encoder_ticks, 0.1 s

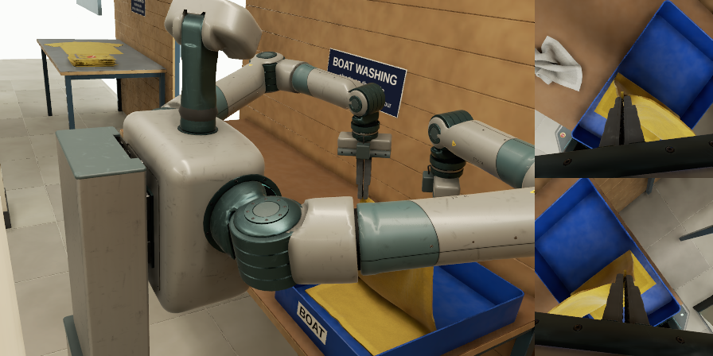R joints 105 36 -93 115 -87 88 -57, 573 -141 1100, 17 0 -99, -69 -71 -12, 4. L joints 104 32 -94 114 93 -87 126, 573 115 1094, 17 0 -99, 70 -71 12, 3. Torso joints 743. Base. Camera -241 -735 1611, 48 79 -40, 87 -49 8
3238,2457,990,3353,1059,3052,1404,4,3237,2418,981,3342,3105,1055,3482,3,743,0,0,2048

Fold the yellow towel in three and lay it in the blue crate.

3230,2461,980,3373,1075,3045,1425,0,3221,2423,979,3360,3122,1057,3495,0,743,0,0,2048
